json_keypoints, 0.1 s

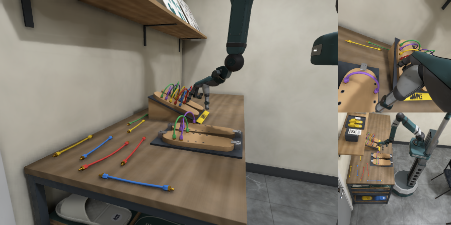R 554 -25 123, 18 16 -97, 94 -32 12, 71, tips 15 -12 123, 15 105 124, 6 43 74. Base. Camera 219 822 307, 48 -84 -25, -87 -50 1
{"arm": {"points": [532.6, -43.5, 239.9, 510.8, -10.1, 117.9, 596.5, -39.6, 128.6], "thumb": [15.3, -11.8, 123.1], "index": [15.4, 105.2, 123.8], "middle": [5.9, 43.5, 74.4]}, "base": [0.0, 0.0, 0.000]}

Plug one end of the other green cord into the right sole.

{"arm": {"points": [545.1, -39.1, 240.7, 530.2, -7.2, 119.9, 601.7, -31.8, 128.5], "thumb": [15.3, 3.2, 124.1], "index": [15.4, 89.2, 123.8], "middle": [5.9, 43.5, 74.1]}}
